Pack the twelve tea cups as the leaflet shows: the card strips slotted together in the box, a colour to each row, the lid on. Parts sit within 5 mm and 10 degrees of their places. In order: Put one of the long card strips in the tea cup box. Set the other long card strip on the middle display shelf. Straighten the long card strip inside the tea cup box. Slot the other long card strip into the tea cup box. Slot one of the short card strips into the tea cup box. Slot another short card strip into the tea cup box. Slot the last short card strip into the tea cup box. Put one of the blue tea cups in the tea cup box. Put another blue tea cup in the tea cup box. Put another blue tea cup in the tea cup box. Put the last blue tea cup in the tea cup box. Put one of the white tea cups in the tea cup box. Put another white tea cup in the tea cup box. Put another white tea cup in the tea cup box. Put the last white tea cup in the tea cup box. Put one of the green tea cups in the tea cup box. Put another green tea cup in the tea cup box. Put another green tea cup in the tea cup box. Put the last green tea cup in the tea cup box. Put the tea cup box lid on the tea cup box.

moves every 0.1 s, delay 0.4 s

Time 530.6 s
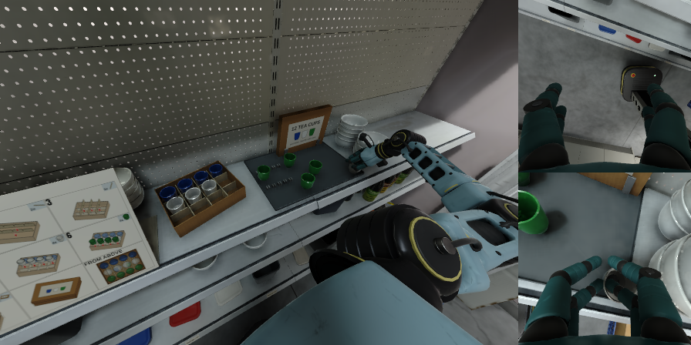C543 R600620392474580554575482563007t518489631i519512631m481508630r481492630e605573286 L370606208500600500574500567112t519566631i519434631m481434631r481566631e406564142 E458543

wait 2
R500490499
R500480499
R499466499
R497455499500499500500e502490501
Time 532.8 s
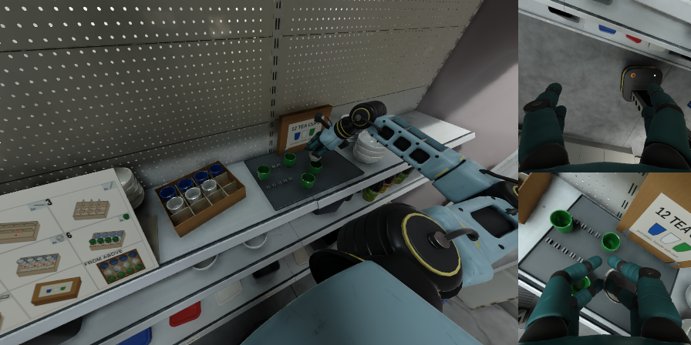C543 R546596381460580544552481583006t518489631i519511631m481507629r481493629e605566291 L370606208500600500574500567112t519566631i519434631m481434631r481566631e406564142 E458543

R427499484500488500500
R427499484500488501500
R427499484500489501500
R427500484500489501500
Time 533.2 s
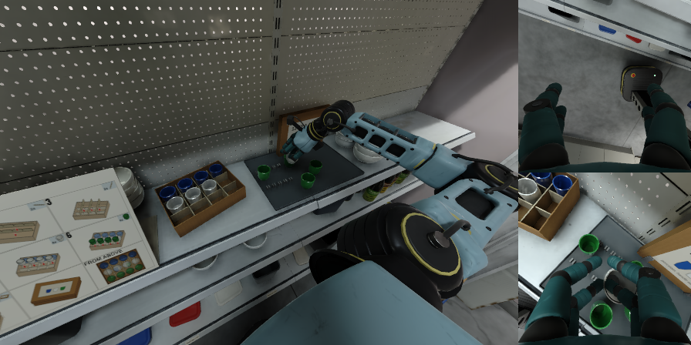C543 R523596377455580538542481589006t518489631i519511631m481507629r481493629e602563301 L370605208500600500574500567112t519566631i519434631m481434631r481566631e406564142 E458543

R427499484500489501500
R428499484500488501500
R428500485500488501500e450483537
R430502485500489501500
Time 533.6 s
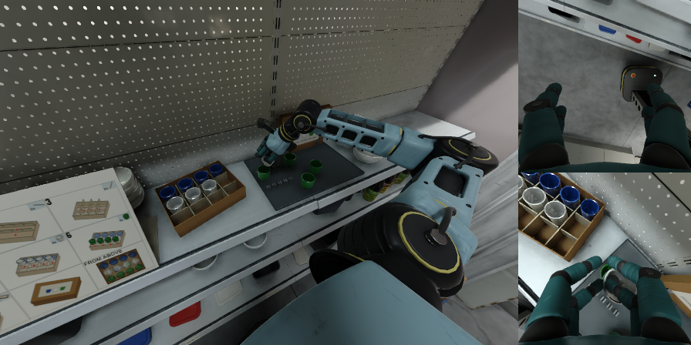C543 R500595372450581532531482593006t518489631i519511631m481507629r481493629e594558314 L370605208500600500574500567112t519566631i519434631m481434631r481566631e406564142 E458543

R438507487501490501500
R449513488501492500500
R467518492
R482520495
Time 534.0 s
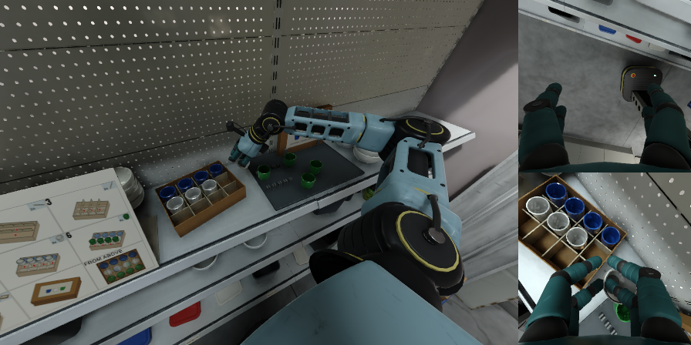C543 R477596367447581525519482597006t518489631i519511631m481507629r481493629e581553327 L370605208500600500574500567112t519566631i519434631m481434631r481566631e407564142 E458543

R494516498
hold
hold
hold
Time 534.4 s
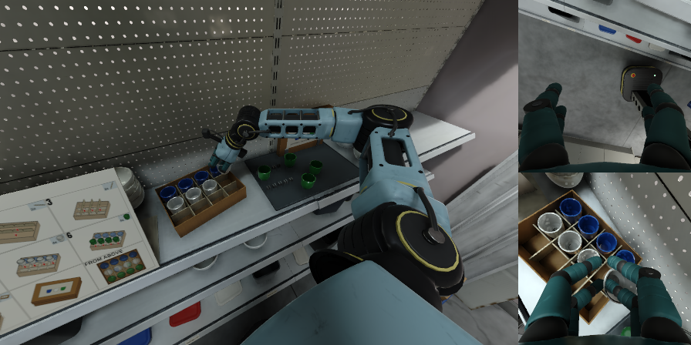C543 R462600364445581521511482598006t518489631i519511631m481507629r481493629e568550334 L370606208500600500574500567112t519566631i519434631m481434631r481566631e407564142 E458543

hold
hold
hold
hold
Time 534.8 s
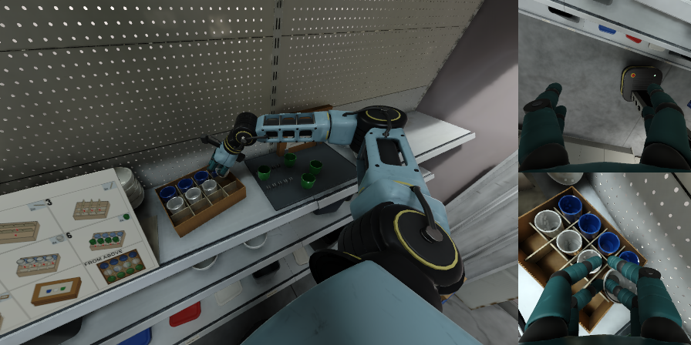C543 R461603364445581521511482598006t518489631i519511631m481507629r481493629e565551335 L370606208500600500574500567112t519566631i519434631m481434631r481566631e407564142 E458543

R502499500
hold
hold
R502499499
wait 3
R501512499
R501525499
R501537499
R501540500
R502536499
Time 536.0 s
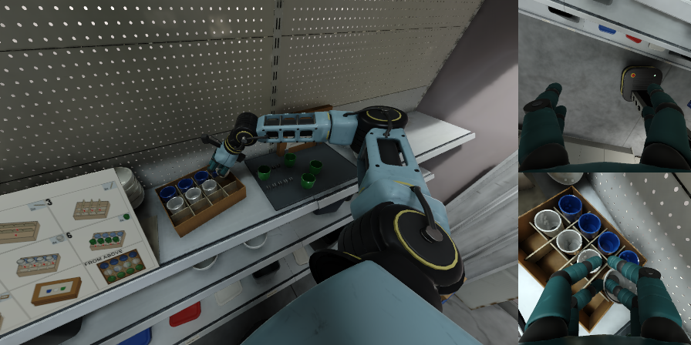C543 R461603364445581521511481598006t518489631i519511631m481507629r481493629e566551335 L370606208500600500574500567112t519566631i519434631m481434631r481566631e407564142 E458543

R502528499
R502517499
R501508499500500501500
R501503499
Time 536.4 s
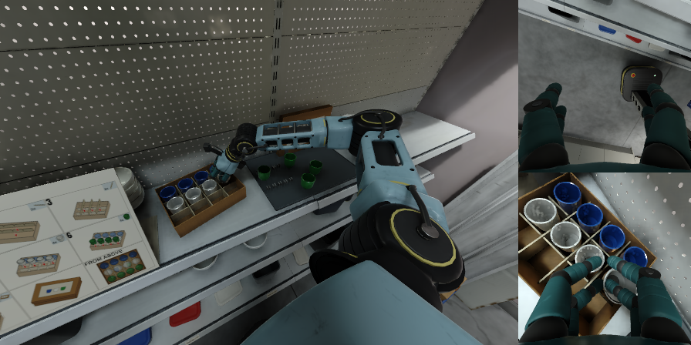C543 R461613364445581521511482598006t518489631i519511631m481507629r481493629e565553336 L370606208500600500574500567112t519566631i519434631m481434631r481566631e407564142 E458543

hold
hold
hold
Rm500511501r500495500
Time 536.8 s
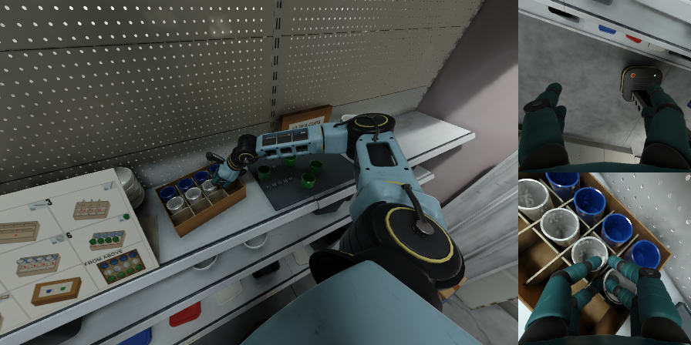C543 R461620364445581521511482598006t518489631i519511631m481507629r481493629e564555336 L370606208500600500574500567112t519566631i519434631m481434631r481566631e407564142 E458543

Rm500510500r500493499
Rm500510500r500491499
Rm500506501r500496500
Rm500500501r500501501
Rm500498501r500507501
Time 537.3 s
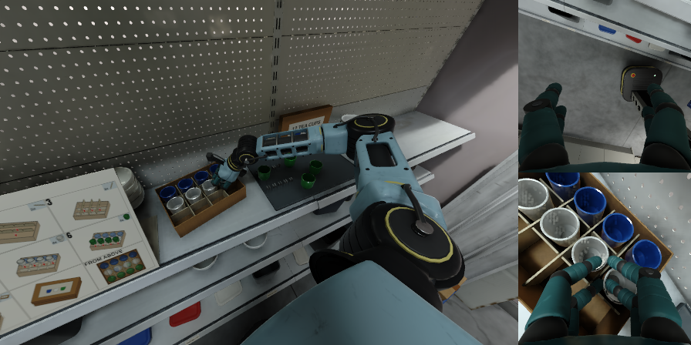C543 R461620364444580521511482598006t518489631i519511631m481508629r481492629e564556336 L370606208500600500574500567112t519566631i519434631m481434631r481566631e407564142 E458543

Rr500507501
Rm500498500r500503501
Rr500499501
Rr500496501
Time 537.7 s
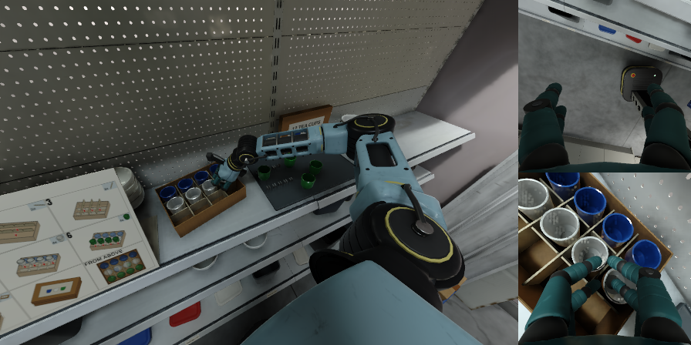C543 R461620364444580521511482598006t518489631i519511631m481517630r481487629e564555336 L370606208500600500574500567112t519566631i519434631m481434631r481566631e407564142 E458543

Rr500498501
hold
Rm500499500
Rm500499501
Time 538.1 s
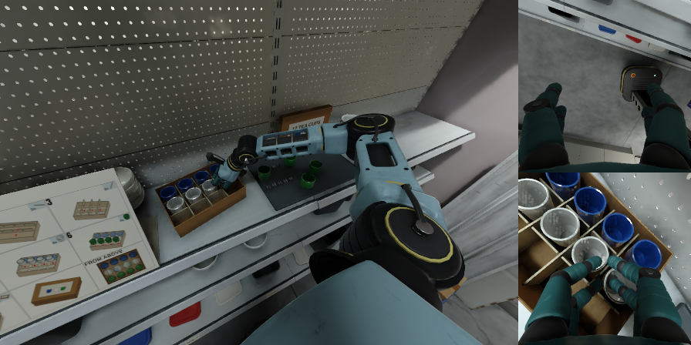C543 R461620364444580521511482598006t518489631i519511631m481515630r481491630e564555336 L370606208500600500574500567112t519566631i519434631m481434631r481566631e407564142 E458543

R501498499t500497500i500503500m500500501r500496500
R501489499e500494500 Le499500501
R502478500r500497500
R504464502497500500500
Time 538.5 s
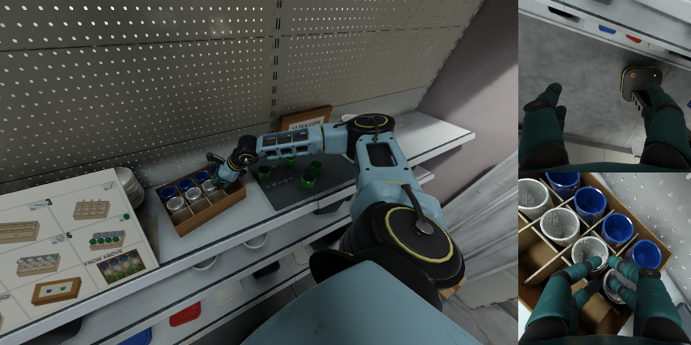C543 R461620364444580521511482598006t518489631i519511631m481514630r481489631e564555336 L370606208500600500574500567112t519566631i519434631m481434631r481566631e407564142 E458543

R509454505494499500500
R521453512491499500500
R535458521489499500500
R548470528488499500500
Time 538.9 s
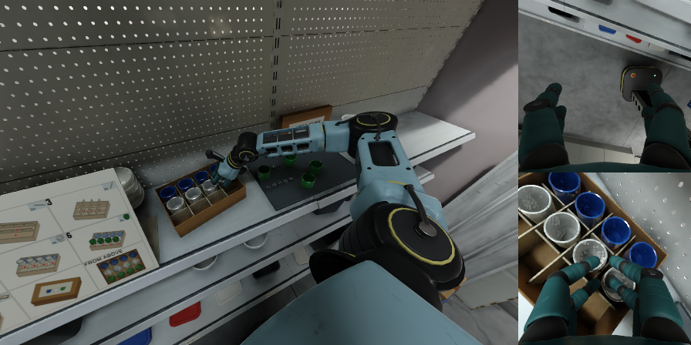C543 R461616364444580521511482598012t518486631i519514631m481514631r481486631e564554336 L370606208500600500574500567112t519566631i519434631m481434631r481566631e407564142 E458543

R556482534487499501500
R561491536487499501500
R562497537487499502500
R561502536487499502500
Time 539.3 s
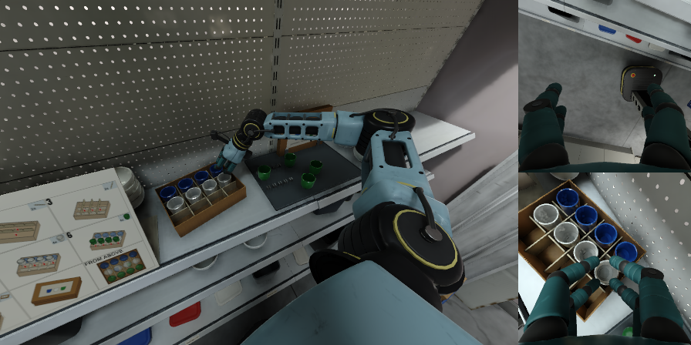C543 R468603368444582514510491599012t518486631i519514631m481514631r481486631e569552334 L370606208500600500574500567112t519566631i519434631m481434631r481566631e407564142 E458543

R559508535487499502500
R548519528489499502500
R535527520491500501500
R520530511495500501500
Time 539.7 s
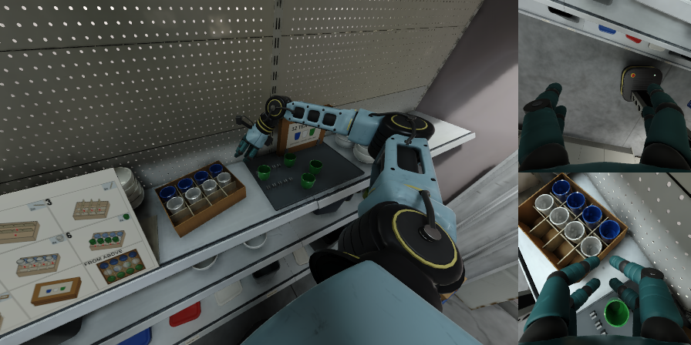C543 R486600379443582501509505599012t518486631i519514631m481514631r481486631e576553330 L370605208500600500574500567112t519566631i519434631m481434631r481566631e407564142 E458543

R510527505
R504519501
hold
hold
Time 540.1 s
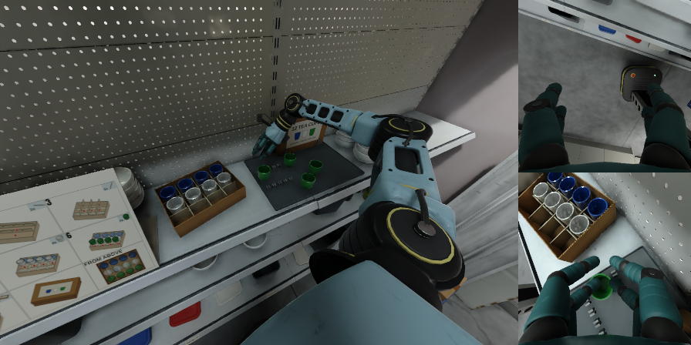C543 R500605388441580491508517598012t518486631i519514631m481514631r481486631e576554330 L370605208500600500574500567112t519566631i519434631m481434631r481566631e406564142 E458543

hold
hold
hold
R502510499e498499502
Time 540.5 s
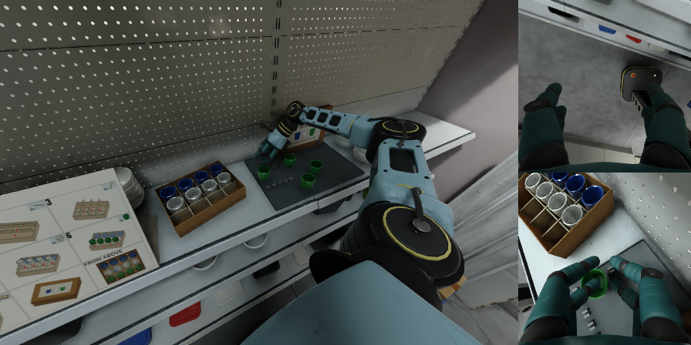C543 R502611389441580490508518598012t518486631i519514631m481514631r481486631e575556330 L370605208500600500574500567112t519566631i519434631m481434631r481566631e407564142 E458543

R503519498e498500503
R503524498
R503522498
R501514499
R501508499500500499500
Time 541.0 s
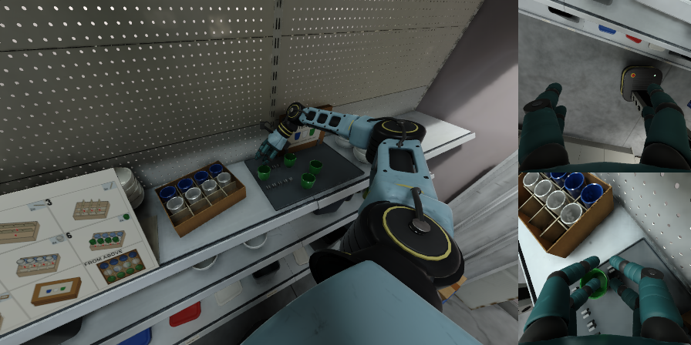C543 R502613389441580490508518598012t518486631i519514631m481514631r481486631e575556331 L370606208500600500574500567112t519566631i519434631m481434631r481566631e407565142 E458543

hold
hold
hold
hold
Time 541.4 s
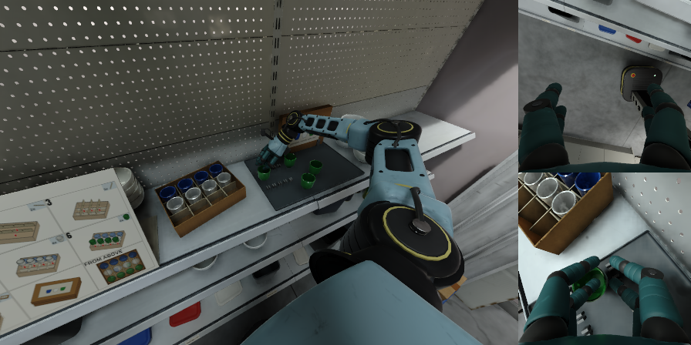C543 R502620388441580490508518598012t518486631i519514631m481514631r481486631e575557331 L370606208500600500574500567112t519566631i519434631m481434631r481566631e407564142 E458543

Rt500503500i500497500m500487495r500513495
hold
Ri500497500r500510496
Rm500488495r500511496
Rm500486493r500513495
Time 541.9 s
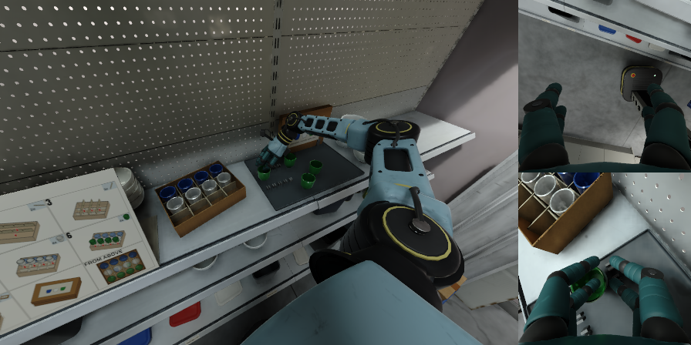C543 R502620388442581490508518598012t518486631i519514631m481514631r481486631e574557331 L370606208500600500574500567112t519566631i519434631m481434631r481566631e407564142 E458543

Rm500485492r500514494
Rm500484491r500515492
Rr500516491
hold
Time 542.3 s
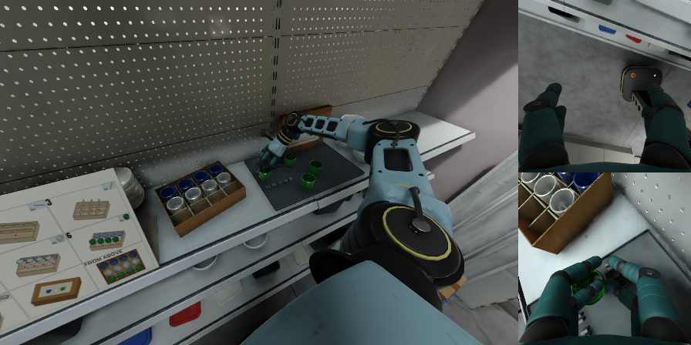C543 R502620388442581490508518598006t518489631i519511631m481507629r481493629e574557331 L370606208500600500574500567112t519566631i519434631m481434631r481566631e407564142 E458543

hold
hold
hold
R500498499
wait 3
R500490499
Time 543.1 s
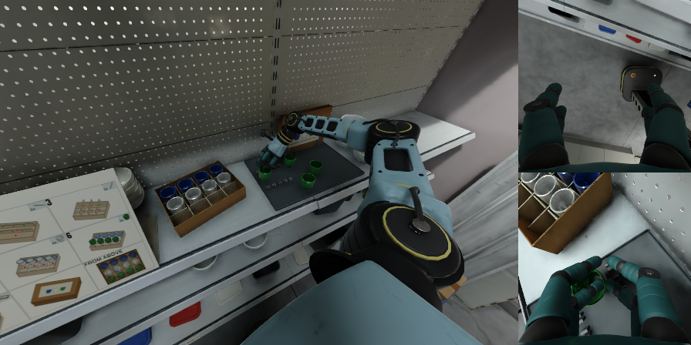C543 R502620388442581490508518598006t518489631i519511631m481507629r481493629e574557331 L370606208500600500574500567112t519566631i519434631m481434631r481566631e407564142 E458543

R500480498
R500465498
R497454496
R489447489
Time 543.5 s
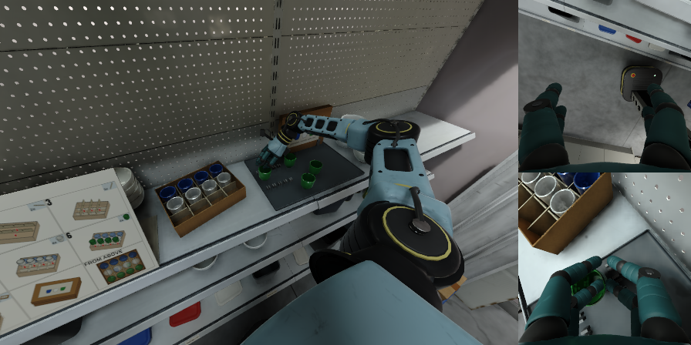C543 R502620388442581490508518598006t518489631i519511631m481507629r481493629e574557331 L370606208500600500574500567112t519566631i519434631m481434631r481566631e407564142 E458543

R477446480
R463457469
R452472460500501500500
R445485455
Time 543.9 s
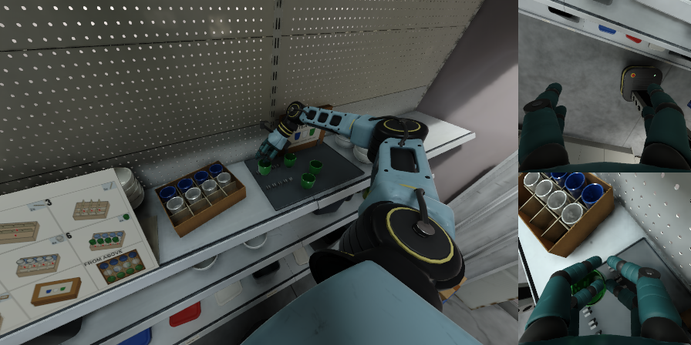C543 R502611388442581490508518598006t518489631i519511631m481507629r481493629e576555330 L370606208500600500574500567112t519566631i519434631m481434631r481566631e407564142 E458543

R443493452e488494506
R442497451e483493509
R442498451e478492511
R441499450e474491512
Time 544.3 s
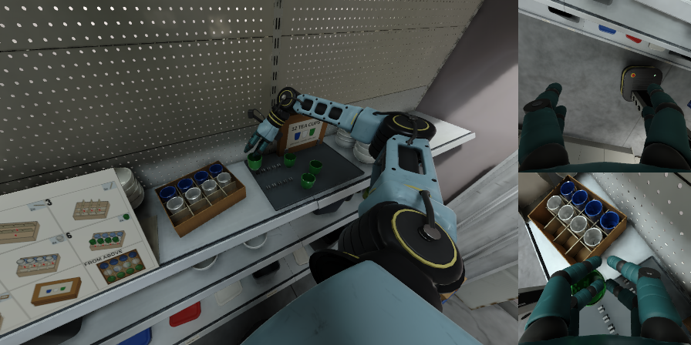C543 R490597379442581491509518598006t518489631i519511631m481507629r481493629e576553330 L370606208500600500574500567112t519566631i519434631m481434631r481566631e407564142 E458543

R441499450499500501500
R441499450
R442499451
R442500451500501501500
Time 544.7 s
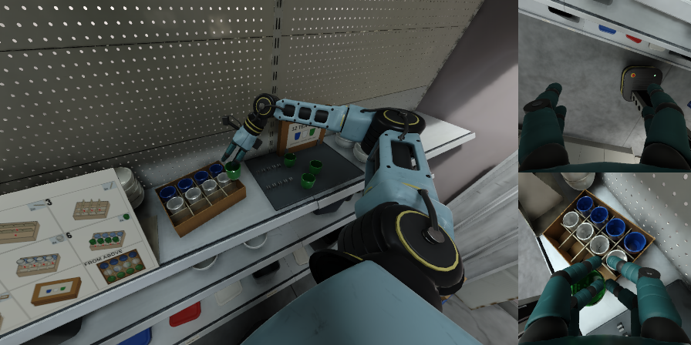C543 R474596366442581491510518598006t518489631i519511631m481507629r481493629e572551332 L370606208500600500574500567112t519566631i519434631m481434631r481566631e407564142 E458543

R443502452
R449507456e453493507
R457513463e458494504
R472519475
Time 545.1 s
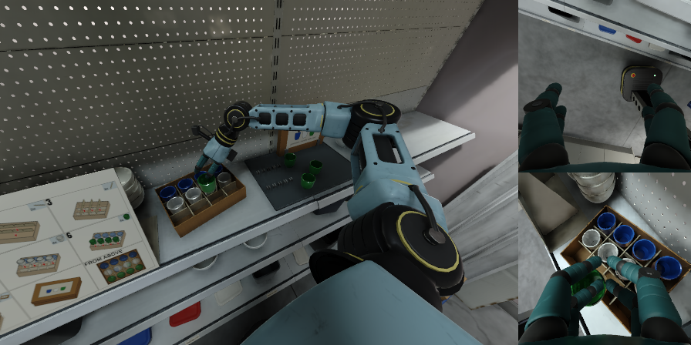C543 R453596349442581491510518598006t518489631i519511631m481507629r481493629e561548336 L370606208500600500574500567112t519566631i519434631m481434631r481566631e407564142 E458543

R485521487
R495516495
hold
hold
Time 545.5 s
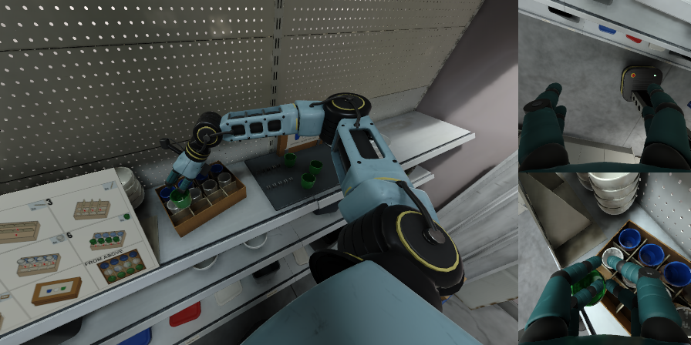C543 R437598336442581491511518598006t518489631i519511631m481507629r481493629e547546339 L370606208500600500574500567112t519566631i519434631m481434631r481566631e407564142 E458543

hold
R501500499
hold
R501502500
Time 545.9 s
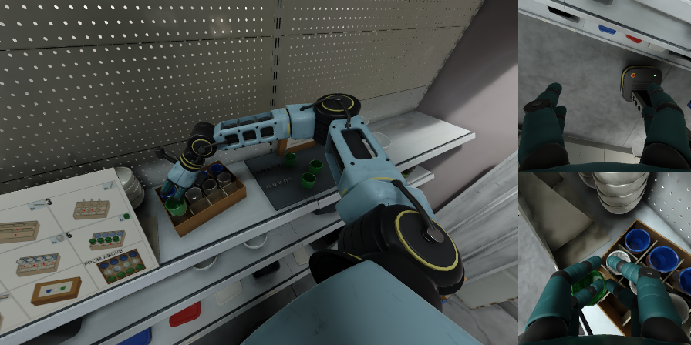C543 R434603334442581491511518598006t518489631i519511631m481507629r481493629e542546339 L370605208500600500574500567112t519566631i519434631m481434631r481566631e407564142 E458543

R501512500500500501500
R500524500
R500534500
R500539500
R501536500
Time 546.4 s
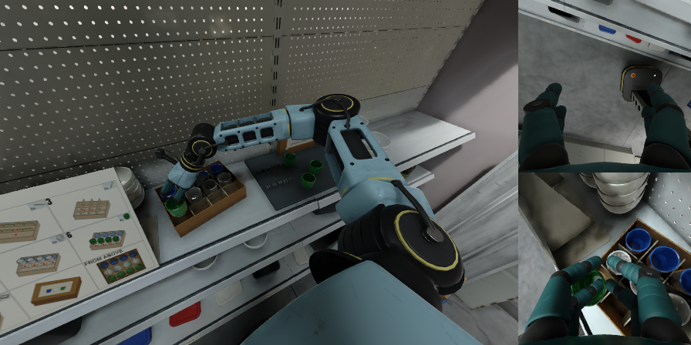C543 R434604334442581491511518598006t518489631i519511631m481507629r481493629e542547339 L370605208500600500574500567112t519566631i519434631m481434631r481566631e407564142 E458543

R502528499
R502517499
hold
hold
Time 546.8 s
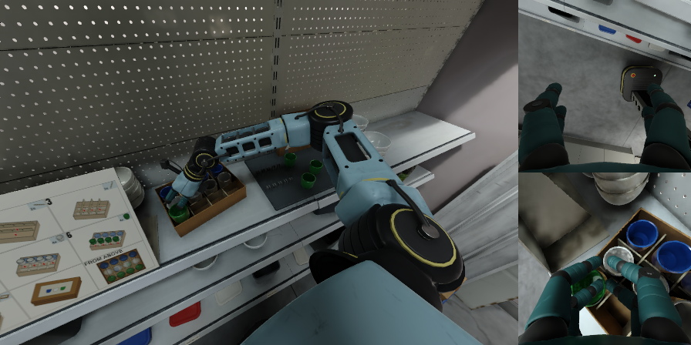C543 R434614334441580491510518598006t518489631i519511631m481507629r481493629e541550340 L370605208500600500574500567112t519566631i519434631m481434631r481566631e407564142 E458543

hold
hold
hold
hold
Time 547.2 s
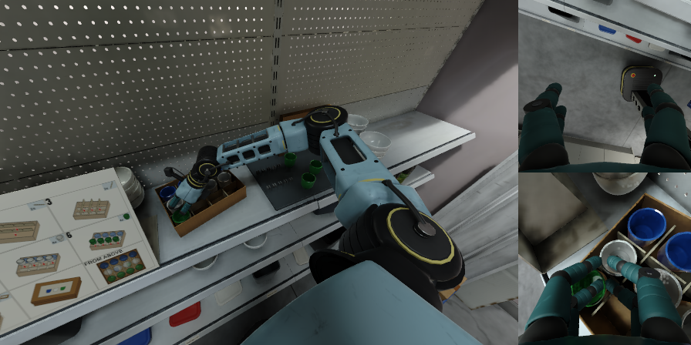C543 R434620333441580491510518598006t518489631i519511631m481507629r481493629e540553340 L370605208500600500574500567112t519566631i519434631m481434631r481566631e407564142 E458543

R502499500
hold
hold
Rm500505500r500489501
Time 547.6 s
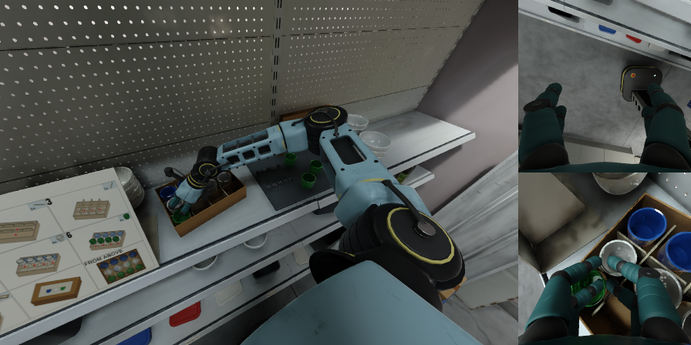C543 R434620334441580491510518598006t518489631i519511631m481507629r481493629e540553340 L370605208500600500574500567112t519566631i519434631m481434631r481566631e407564142 E458543

Rm500507499r500490500
Rm500509499r500490500
R501500500m500504500r500494501
Rm500499501r500500501
Rm500494502r500502501
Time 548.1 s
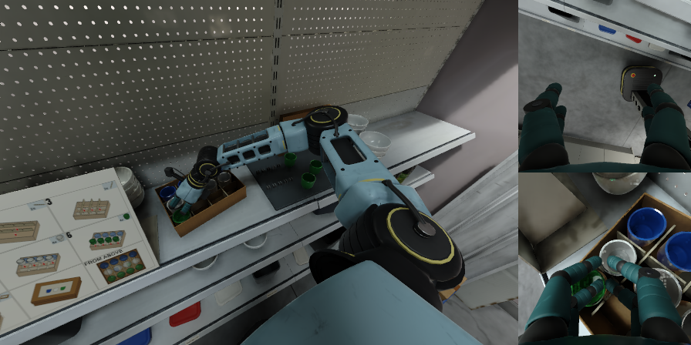C543 R434620334441580491510518598006t518489631i519511631m481508629r481492629e540553340 L370605208500600500574500567112t519566631i519434631m481434631r481566631e407564142 E458543

Rm500493501r500503500
Rm500493501
Rm500494500
Rm500498500
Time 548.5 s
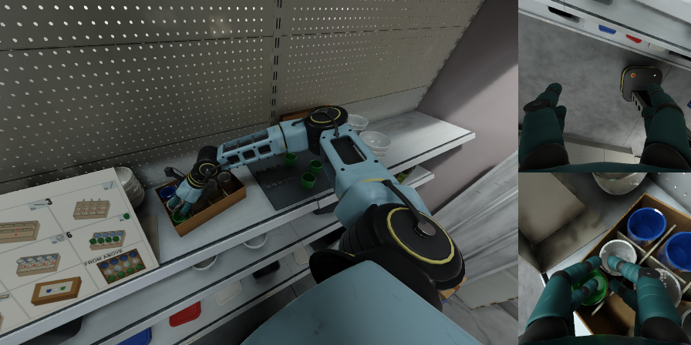C543 R434620334441580491510518598006t518489631i519511631m481513628r481483630e540553340 L370605208500600500574500567112t519566631i519434631m481434631r481566631e407564142 E458543

Rm500502500
Rm500504499
Rm500504499
hold
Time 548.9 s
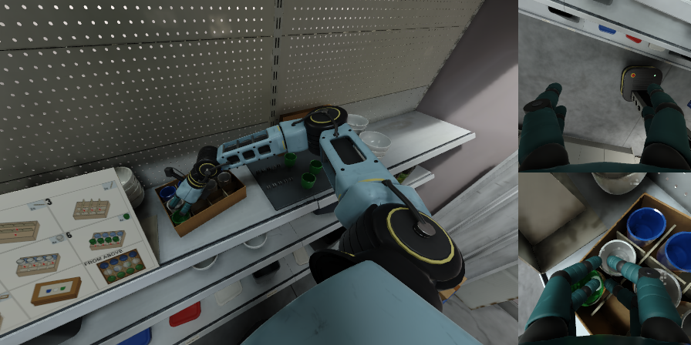C543 R434620334441580491510518598006t518489631i519511631m481506630r481485630e540553340 L370605208500600500574500567112t519566631i519434631m481434631r481566631e407564142 E458543

Rm500502501r500501500
R502498500m500502502r500501501
R502497500
Rm500502502r500500501
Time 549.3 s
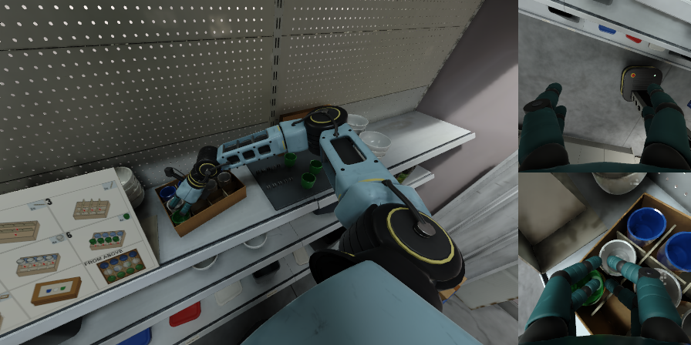C543 R434620334441580491510518598006t518489631i519511631m481508629r481485630e540553340 L370605208500600500574500567112t519566631i519434631m481434631r481566631e407564142 E458543

hold
hold
hold
Rm500498500r500513495
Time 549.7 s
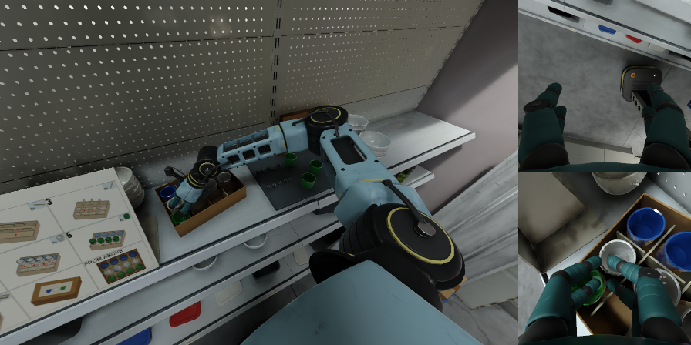C543 R434620334441580491510518598006t518489631i519511631m481510630r481486631e540553340 L370605208500600500574500567112t519566631i519434631m481434631r481566631e407564142 E458543

Rm500486493
Rr500510496
Rr500510496
Rr500514494
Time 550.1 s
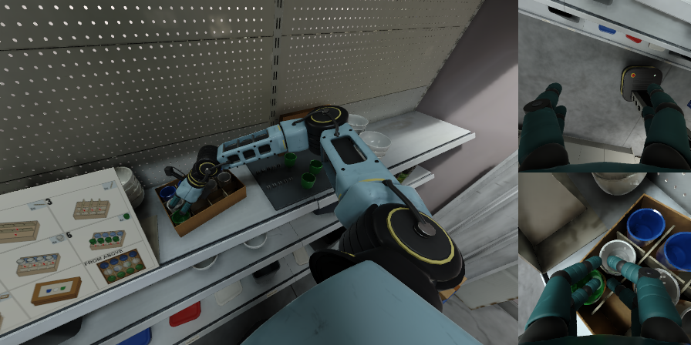C543 R434619334441580491510518598006t518489631i519511631m481511631r481486631e540553340 L370605208500600500574500567112t519566631i519434631m481434631r481566631e407564142 E458543

Rm500490495
Rr500515492
Rr500516491
hold
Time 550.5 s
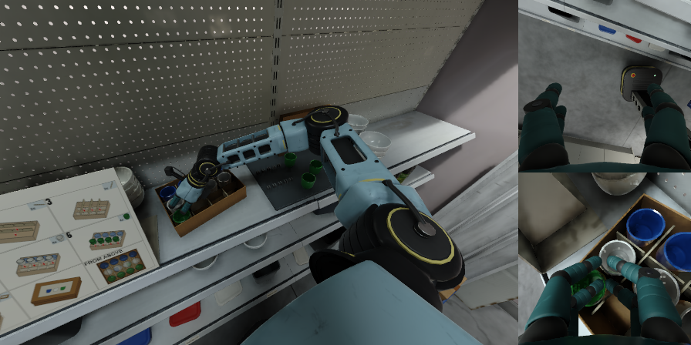C543 R434620334441580491510518598006t518489631i519511631m481507630r481493629e540553340 L370605208500600500574500567112t519566631i519434631m481434631r481566631e407564142 E458543

hold
R501497499
R502496499
R502496500
